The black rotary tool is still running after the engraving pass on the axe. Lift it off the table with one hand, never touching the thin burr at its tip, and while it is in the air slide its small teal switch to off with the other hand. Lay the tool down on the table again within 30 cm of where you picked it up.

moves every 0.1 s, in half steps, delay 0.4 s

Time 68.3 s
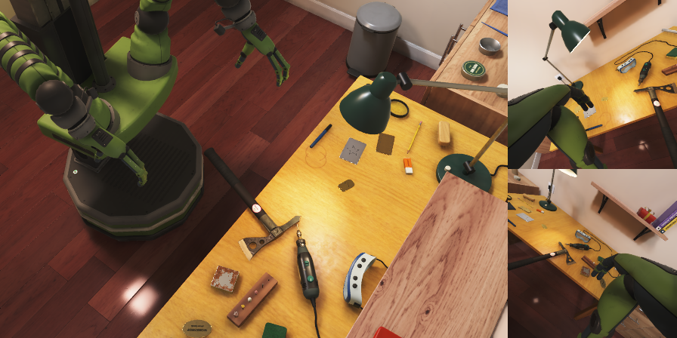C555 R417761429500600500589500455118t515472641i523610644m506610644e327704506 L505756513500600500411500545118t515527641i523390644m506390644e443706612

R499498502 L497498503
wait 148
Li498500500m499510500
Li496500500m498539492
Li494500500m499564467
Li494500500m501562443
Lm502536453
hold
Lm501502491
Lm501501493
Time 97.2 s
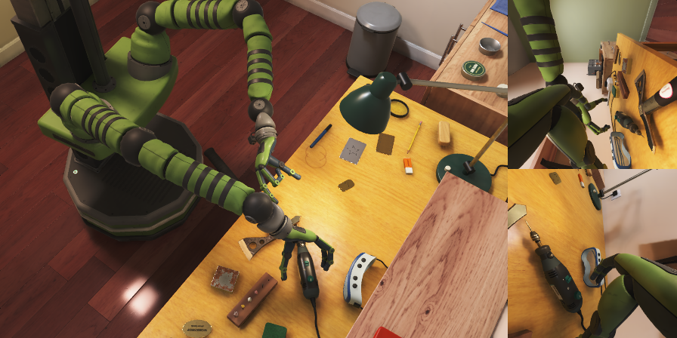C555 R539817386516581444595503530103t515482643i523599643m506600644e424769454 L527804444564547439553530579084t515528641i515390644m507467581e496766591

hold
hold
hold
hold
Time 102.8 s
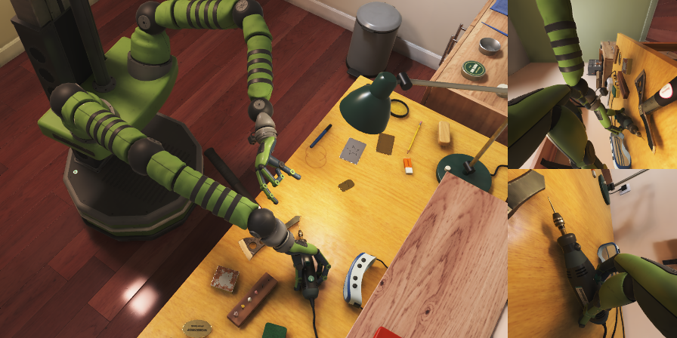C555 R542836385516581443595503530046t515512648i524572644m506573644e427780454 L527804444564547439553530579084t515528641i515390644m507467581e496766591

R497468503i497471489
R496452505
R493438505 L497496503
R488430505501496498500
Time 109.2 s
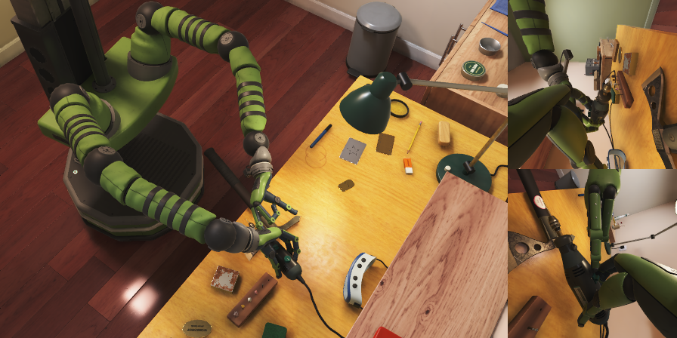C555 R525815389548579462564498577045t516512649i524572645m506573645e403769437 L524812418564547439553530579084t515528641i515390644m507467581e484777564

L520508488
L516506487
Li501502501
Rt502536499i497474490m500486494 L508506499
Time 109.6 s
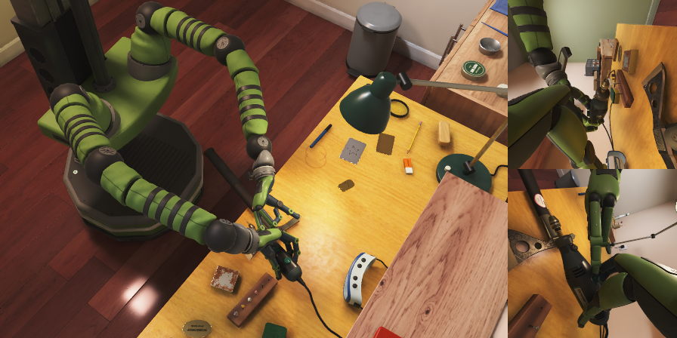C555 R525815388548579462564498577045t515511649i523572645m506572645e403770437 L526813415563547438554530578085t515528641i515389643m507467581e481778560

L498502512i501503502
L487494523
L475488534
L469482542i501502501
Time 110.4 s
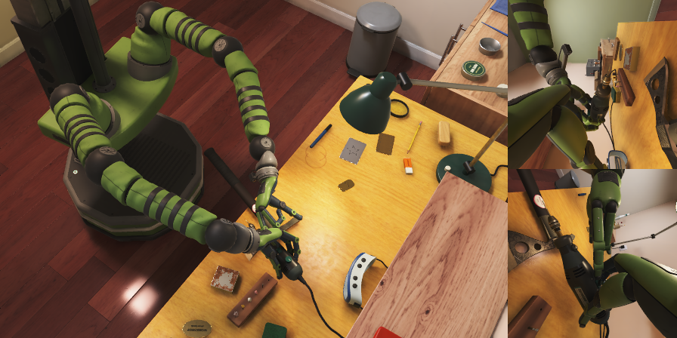C555 R525815389548579463564498577046t514512648i523573645m506574645e403769437 L527812415563547438554531578084t515528641i515390644m507467581e481778560

hold
Li500499500
Rt502532499i497472490m499483494
hold
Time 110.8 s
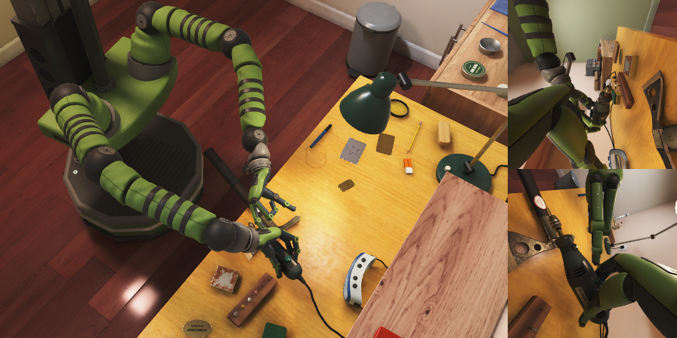C555 R525815388548579462564498577045t514513648i523573645m506574645e403769437 L523810420564547439553530579084t515528641i515391644m507467581e487777568

hold
hold
L498496509
L497494513
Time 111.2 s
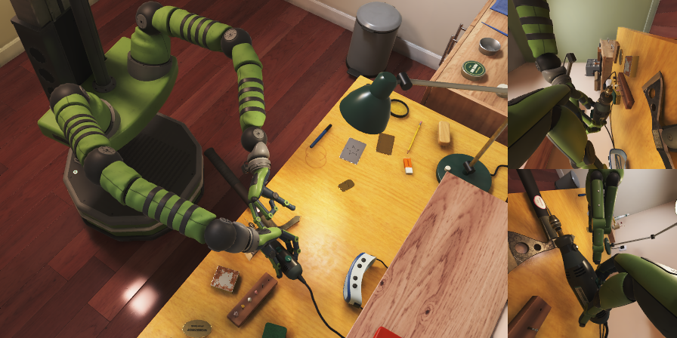C555 R525815389548579463564498577045t514513649i523573645m506574645e403769437 L523810421564547439553530579085t515528641i515390644m507467581e487777568

L496490527
Rt501530498i497471489 L493484541
R499494504500502500500 L493478559
R503496503502506501500 L494474570
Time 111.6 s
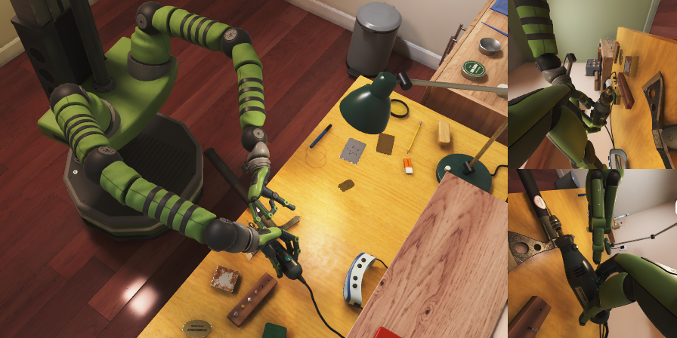C555 R525815389548579463564498577044t514514649i523573645m506574645e403769437 L522810421564547439553530579085t515528641i515389644m507467581e487777568

R512500502500514503500 L501470581
R522504502500524503500 L504468586e533476583
R533508501499534504500 L509468590e529472585
R540510499499542504500 L512468587e521466582
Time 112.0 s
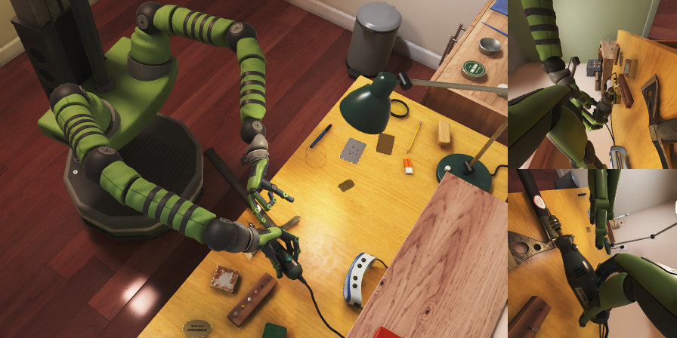C555 R525815389548579462564498577045t513513648i524573645m506574645e403769437 L522807428564547439553530579085t515528641i515389644m507467581e491776575

R544512497501546506500 L512470580e516470572
R545514495501548506500 L511476566e510474560
R545514495500548503500 L507484545e506484541
R544516497500544503500 L503490525e502488520
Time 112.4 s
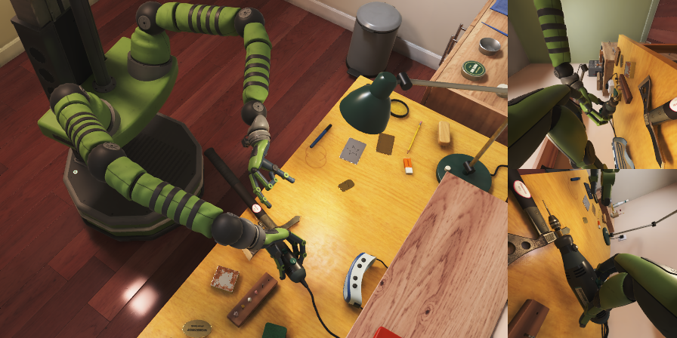C555 R529817388540580456575499566046t513512648i524573645m506574645e405768439 L523802442564547439553530579085t515528641i515389644m507467581e497773589

R538526498499536502500 L501494511e499494507
R533538498499526502500 Le500498500
R523550498499516502500
R513556500
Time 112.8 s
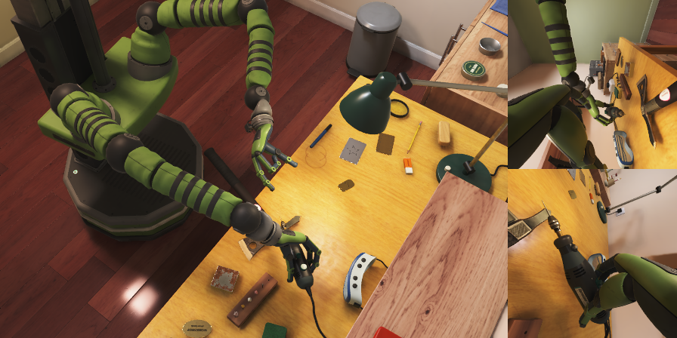C555 R536820386524581447590502543046t513512648i524573645m506574645e416768447 L525799452564547439553530579085t515528641i515389644m507467581e500768601

R504550501i497472490m500484495
R500540503
R497524503 L497496503
R497516503
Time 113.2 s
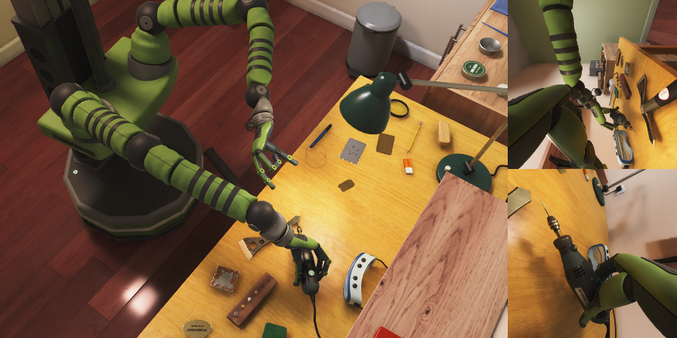C555 R541828385514581443596503529046t513512648i524573645m506574645e427775454 L525798453564547439553530579085t515528641i515389644m507467581e500768602

R496506502
hold
R496498505
hold
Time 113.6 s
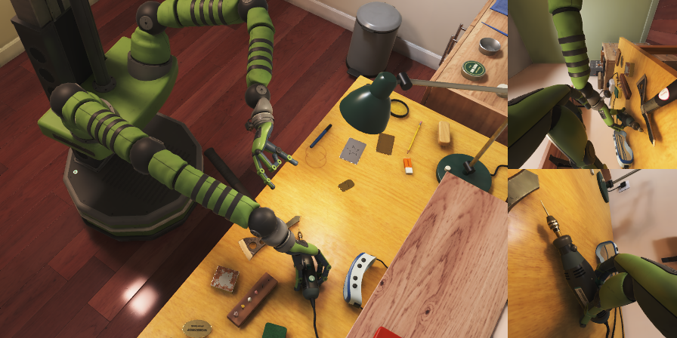C555 R542835384514581443596503528046t513513648i524573645m506574645e428780455 L525798453564547439553530579085t515528641i515389644m507467581e500768602

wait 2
Rt504532499i496472489
R497500503500500500500t503524500i497478493m500488496
Rt501508500i499492498m500496499
Rt500499500i501500500m500501500
Rt499499500i500501500m500501500
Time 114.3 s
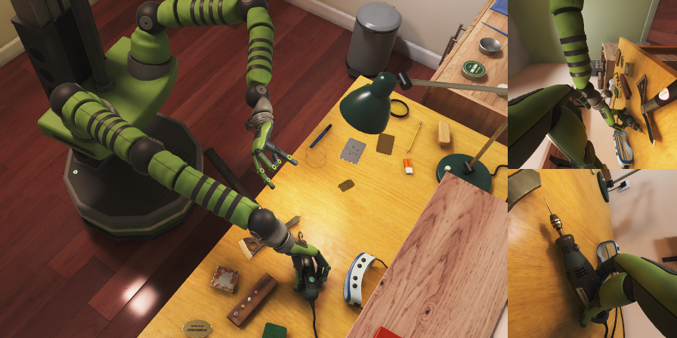C555 R542836384514581443596503528046t512513648i524573645m506574645e428781454 L525798453564547439553530579085t515528641i515389644m507467581e500768602

Rt499500500i500502500m500502500
Rt499500500i500503500m500502500
Rt500496499i500507499m500507499 L499498502
Rt502486497i500516499m500510499
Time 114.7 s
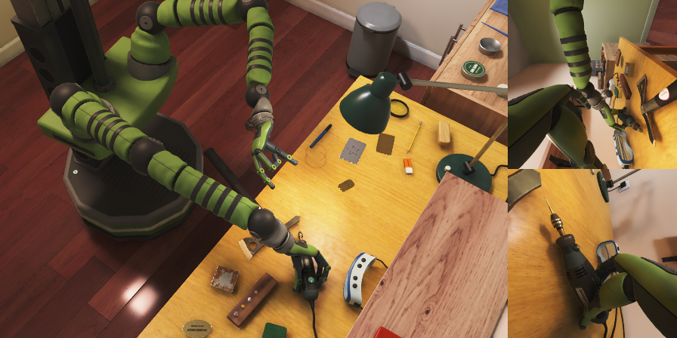C555 R542836384515581443596502528051t513509648i524574645m507576645e428781454 L525798453564547439553530579085t515528641i515389644m507467581e500768602

R497498503t503477495i500522498m500514499
Rt502478497i500526497m500515499
R496498502t502492499i500522497m499512499
Rt500495499i500507500
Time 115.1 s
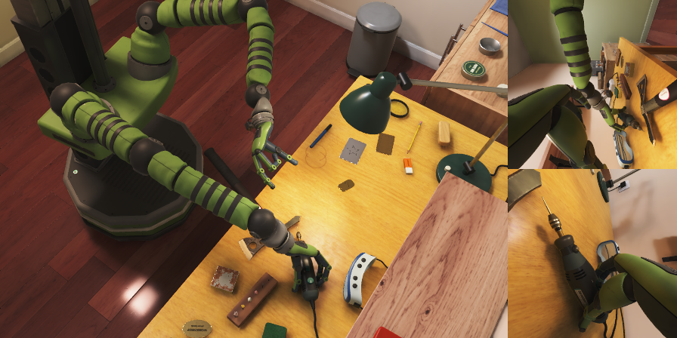C555 R542836384515581443596502528058t512506647i523577644m507580645e428781454 L525798453564547439553530579085t515528641i515389644m507467581e500768602

Rt500499499i500495502m500502500
Ri500491502
Ri500494501
Ri500496500
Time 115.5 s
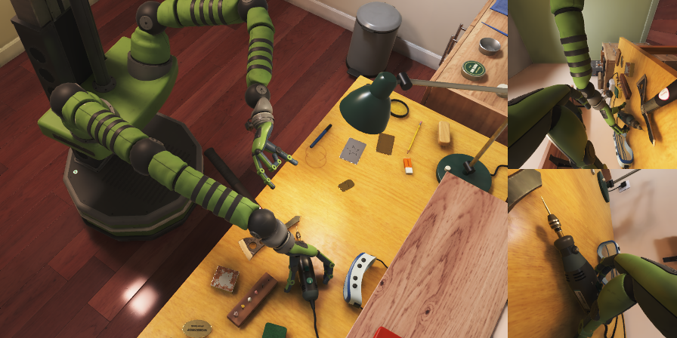C555 R542837384514581443596503528102t515485644i523607641m506597644e428781454 L525798453564547439553530579085t515528641i515389644m507467581e500768602

Ri500497500
hold
Ri500498501
Ri500499501
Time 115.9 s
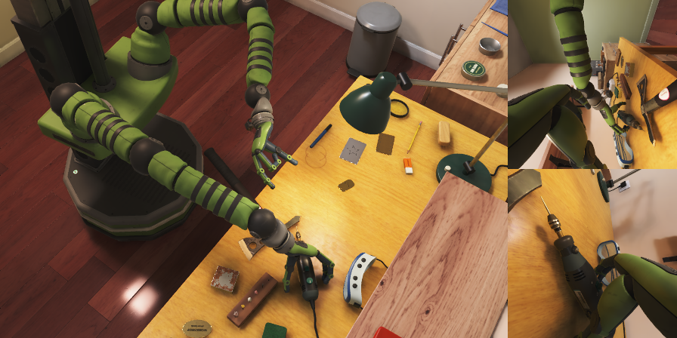C555 R542836384514581443596503528100t515484643i523599644m506598644e428781454 L525798453564547439553530579085t515528641i515389644m507467581e500768602

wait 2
R497494503
R497484503i501500500
R495468503
R495450503i500501500
R492436506
R490424510
R484412513
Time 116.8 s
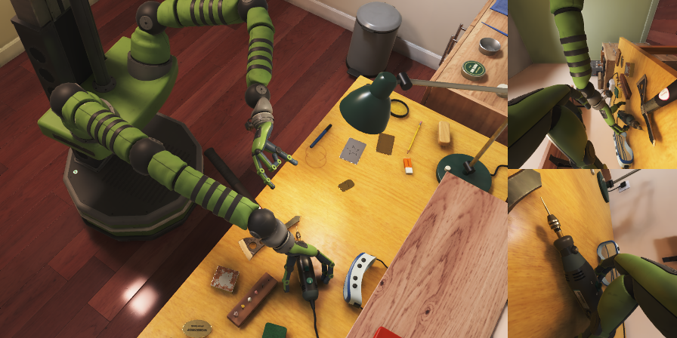C555 R542836384514581443596503528099t515483643i523597644m506598644e428781454 L525798453564547439553530579085t515528641i515389644m507467581e500768602

R480410515
R480414518
R484436513
R490460510
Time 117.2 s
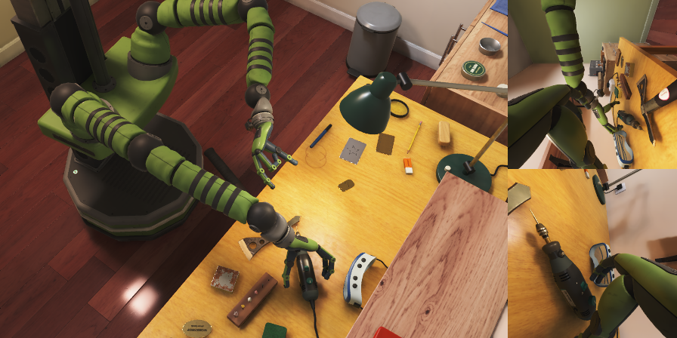C555 R541827385514581443596503528099t515483643i523597644m506598644e427776455 L525798453564547439553530579085t515528641i515389644m507467581e500768602

R493482505
hold
hold
hold
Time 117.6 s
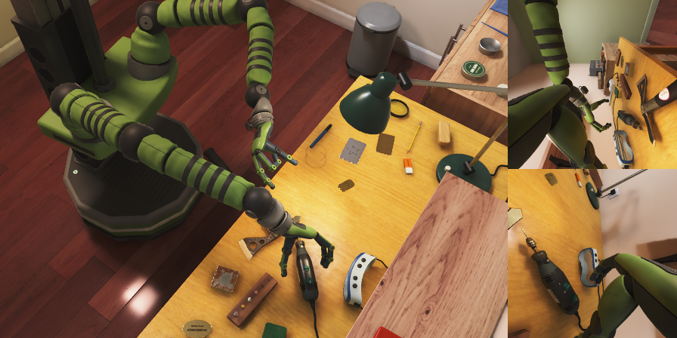C555 R538812387515581443596503528099t515483643i523597644m506598644e423765455 L525798453564547439553530579085t515528641i515389644m507467581e500768602

hold
hold
hold
hold
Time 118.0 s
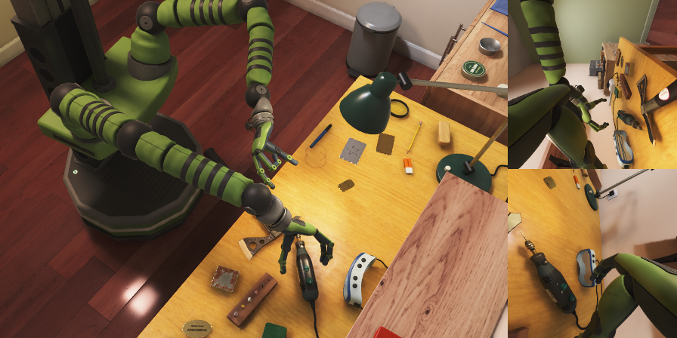C555 R538810387514581443596503528099t515483643i523597644m506598644e423764455 L525798453564547439553530579085t515528641i515389644m507467581e500768602

hold
hold
hold
hold
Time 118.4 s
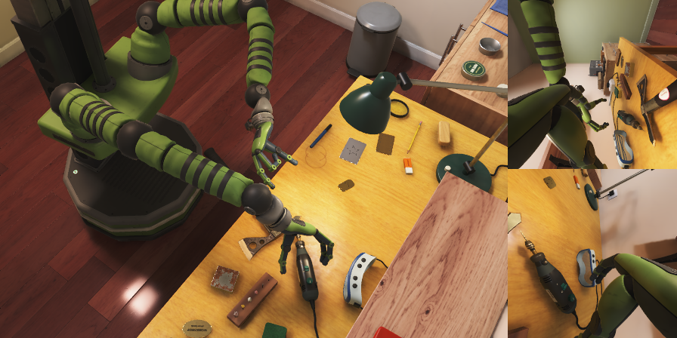C555 R538810387514581443596503528099t515483643i523597644m506598644e423764455 L525798453564547439553530579085t515528641i515389644m507467581e500768602

hold
hold
hold
hold
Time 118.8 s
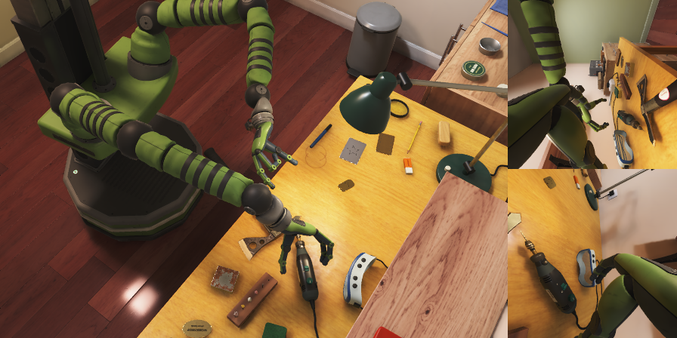C555 R538811387514581443596503528099t515483643i523597644m506598644e423764455 L525798453564547439553530579085t515528641i515389644m507467581e500768602

done
